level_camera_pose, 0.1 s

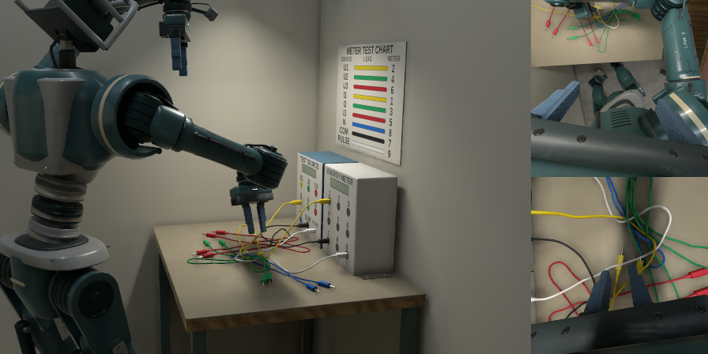R -19 447 1598, 18 92 -34, -89 0 -47, 26. L -209 14 1499, 5 99 -14, 1 -14 -99, 110. Base. Camera 520, 0 19 98, 100 -1 0
R495612650518592466411500453026 L448503625505599486501486401110 B500500500

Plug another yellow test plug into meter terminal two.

R495616650518592466411500453026
